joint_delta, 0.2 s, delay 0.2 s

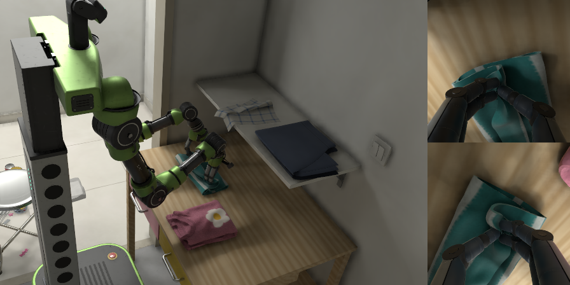R joints -17 16 93 14 -78 164, 564 -42 786, -14 0 -99, -81 -57 11, 0, tips 0 -7 142, 12 9 144, -12 7 144. L joints -5 13 97 15 -81 161, 565 146 786, -15 0 -99, 88 -45 -13, 0, tips 0 7 142, 12 -7 144, -12 -9 145. Torso joints 547. Base. Camera -274 -1381 2104, 43 69 -58, 88 -46 10

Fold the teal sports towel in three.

R501502491501505497500t500516492i500486494m500487494 L501501491501508497500t500484492i500513494m500515493 B500500500
